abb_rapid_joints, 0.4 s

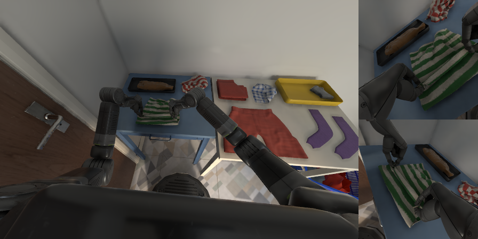R joints 43 7 -50 82 42 -71 20, 469 79 801, -27 17 -95, 80 59 -12, 0, tips 12 39 123, 17 55 124, 6 44 67, -10 42 59, -22 40 53. L joints 20 18 1 101 26 -93 4, 471 270 801, -21 -13 -97, -98 8 20, 0, tips 15 -38 124, 17 -53 125, 6 -44 68, -10 -41 59, -22 -40 54. Torso joints 296. Base. Head 5 55. Camera 82 8 1373, 54 5 -84, 9 -100 0
T_ROB_R: MoveAbsJ [43.1,7.0,-50.3,82.4,42.4,-70.9,19.9], vmax, fine, tool0;
T_ROB_R: g_MoveTo 0.0;
T_ROB_R: Set_thumb [12.1,39.0,122.7];
T_ROB_R: Set_index [17.1,54.7,124.2];
T_ROB_R: Set_middle [6.3,43.6,67.2];
T_ROB_R: Set_ring [-9.9,41.8,59.3];
T_ROB_R: Set_little [-21.6,40.1,52.9];
T_ROB_L: MoveAbsJ [19.9,17.9,0.8,100.6,26.4,-92.6,3.6], vmax, fine, tool0;
T_ROB_L: g_MoveTo 0.0;
T_ROB_L: Set_thumb [14.7,-38.3,123.9];
T_ROB_L: Set_index [16.6,-52.8,125.0];
T_ROB_L: Set_middle [6.4,-43.6,68.1];
T_ROB_L: Set_ring [-10.0,-40.9,59.5];
T_ROB_L: Set_little [-21.5,-40.0,54.0];
Set_torso [295.9];
Set_base [0.0,0.0,0.0];
Set_head [5.0,54.9];

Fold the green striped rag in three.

T_ROB_R: g_MoveTo 13.2;
T_ROB_R: Set_thumb [15.6,26.2,124.7];
T_ROB_R: Set_index [15.1,66.9,125.1];
T_ROB_R: Set_middle [6.4,43.3,72.4];
T_ROB_R: Set_ring [-9.9,40.5,66.6];
T_ROB_R: Set_little [-20.8,39.1,59.3];
T_ROB_L: MoveAbsJ [20.0,17.9,0.7,100.4,26.3,-92.5,3.6], vmax, fine, tool0;
T_ROB_L: g_MoveTo 12.1;
T_ROB_L: Set_thumb [14.9,-27.4,124.2];
T_ROB_L: Set_index [15.2,-65.3,125.2];
T_ROB_L: Set_middle [6.4,-44.1,72.9];
T_ROB_L: Set_ring [-10.0,-40.7,64.8];
T_ROB_L: Set_little [-21.0,-38.9,58.9];
